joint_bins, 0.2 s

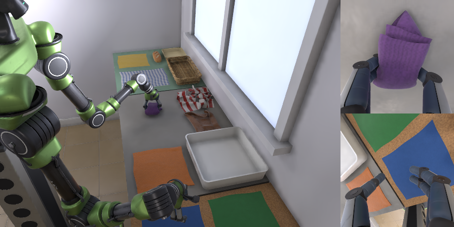R joints 32 8 122 59 -105 115, 506 -332 153, 32 12 -94, -47 -84 -27, 53, tips 0 -35 145, 12 35 146, -12 34 146. L joints 34 14 96 29 -82 136, 533 465 19, 0 0 -100, 97 -23 0, 29, tips 0 23 146, 12 -21 147, -12 -25 147. Torso joints 552. Base. Camera 338 -842 975, 19 78 -60, 97 -24 -1

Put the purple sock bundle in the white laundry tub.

128 128 128 128 128 128 107 128 128 128 128 128 128 128 128 128 128 128 128 128 128 128 37 128 126 128 128 130 128 128 130 128 128 128 128 128
